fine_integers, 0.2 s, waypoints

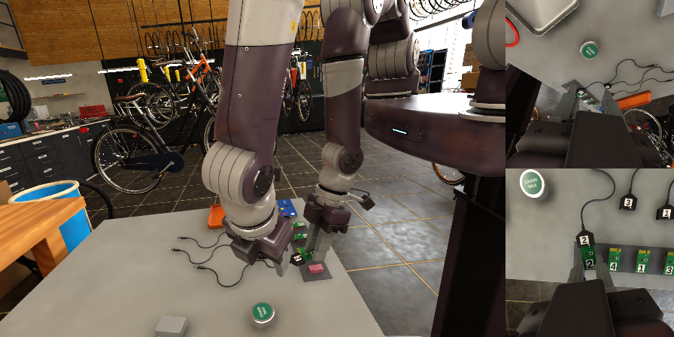R 303 58 49, 27 8 -96, 37 -93 3, 23. L 404 174 126, -7 -45 -89, 85 -49 18, 50. Camera 375 525 412, 10 -94 -32, -99 -8 -9
30270,5799,4869,-30261,-5950,-4340,2288,40364,17368,12617,24050,13206,-3985,5004

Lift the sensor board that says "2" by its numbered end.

31528,4771,5058,-28657,-10312,-5631,1300,40286,17186,12571,24053,13208,-3983,5004
